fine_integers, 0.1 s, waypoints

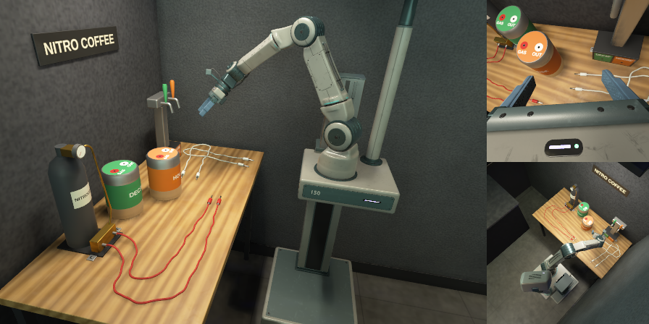R -42 -584 315, 37 -57 -73, -91 -38 -17, 110. Base. Camera 1192 -129 738, -87 -19 -45, -23 97 4
-4224,-58441,31538,21942,-15637,9942,11000,0,0,0

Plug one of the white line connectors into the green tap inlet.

-5047,-57170,26684,24883,-12169,9241,11000,2,0,2
